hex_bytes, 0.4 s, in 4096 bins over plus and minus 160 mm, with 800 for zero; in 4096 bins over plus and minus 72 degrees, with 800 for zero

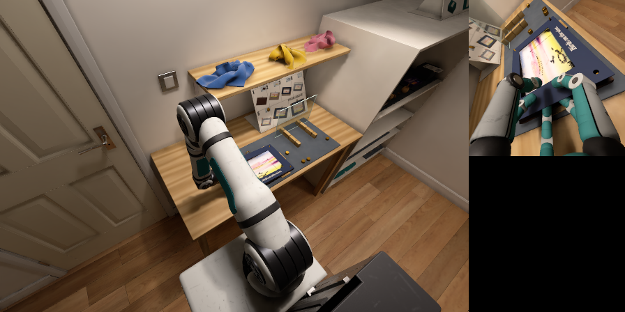R 40 853 595, 69 54 49, -45 84 -30, 39, tips 0 -27 147, 26 -9 146, 16 23 147, -16 23 147, -26 -8 146. Base. Head -32 50. Camera 911, 0 77 64, 100 0 0

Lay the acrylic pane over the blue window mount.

7F77F97F67BF8057FAC1F800800800800800800800800800800800800800800800800800800800800
